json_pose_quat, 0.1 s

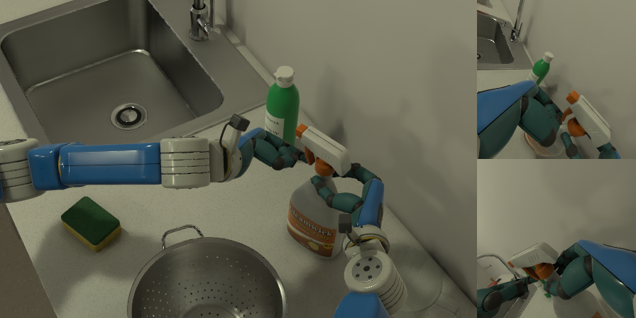R 749 -10 195, -5 97 -24, 100 5 0, 23, tips 15 26 124, 21 63 126, 4 65 125. L 731 31 206, 69 -63 -34, -50 -77 40, 0, tips 21 -44 80, 17 -51 126, 6 -44 74. Camera 220 -468 1059, 39 51 -77, 80 -60 0
{"right": {"position": [0.749, -0.010, 0.195], "rotation": [0.447, -0.542, -0.572, -0.424], "gripper": 0.023, "thumb": [0.015, 0.026, 0.124], "index": [0.021, 0.063, 0.126], "middle": [0.004, 0.065, 0.125]}, "left": {"position": [0.731, 0.031, 0.206], "rotation": [0.318, 0.810, -0.122, 0.477], "gripper": 0.000, "thumb": [0.021, -0.044, 0.080], "index": [0.017, -0.051, 0.126], "middle": [0.006, -0.044, 0.074]}}

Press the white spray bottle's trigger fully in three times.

{"right": {"position": [0.747, -0.007, 0.194], "rotation": [0.449, -0.539, -0.574, -0.422], "gripper": 0.008, "thumb": [0.017, 0.052, 0.116], "index": [0.020, 0.044, 0.119], "middle": [0.004, 0.056, 0.122]}, "left": {"position": [0.729, 0.041, 0.206], "rotation": [0.321, 0.808, -0.125, 0.477], "thumb": [0.021, -0.044, 0.081], "index": [0.018, -0.046, 0.124], "middle": [0.006, -0.044, 0.075]}}
